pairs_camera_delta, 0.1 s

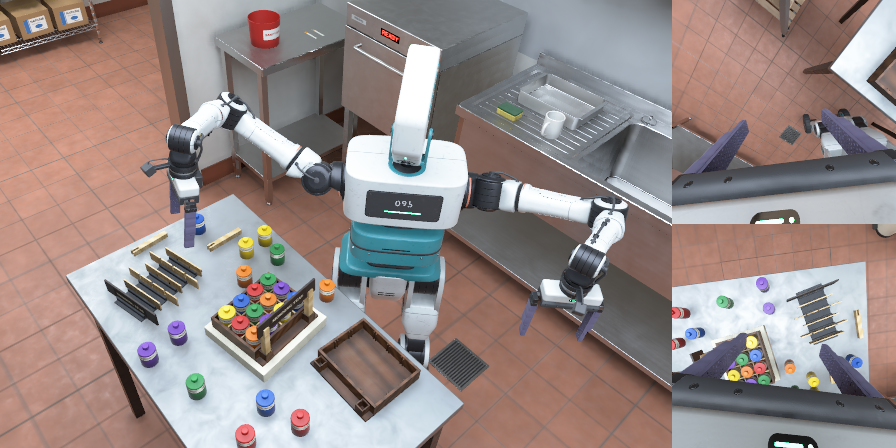R -396 4 1490, -17 77 62, -43 -62 65, 128. L 530 266 1426, -4 72 69, -99 -9 4, 128. Base. Camera 1406, 4 -72 -69

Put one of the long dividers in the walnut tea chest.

R: position x=-38 y=-9 z=+38 rotation rx=-1.4 ry=+9.7 rz=+8.9 | L: position x=+0 y=+0 z=+0 rotation rx=-0.1 ry=+0.1 rz=-0.1 | base forward=+0 left=+0 turn_left=+0.0
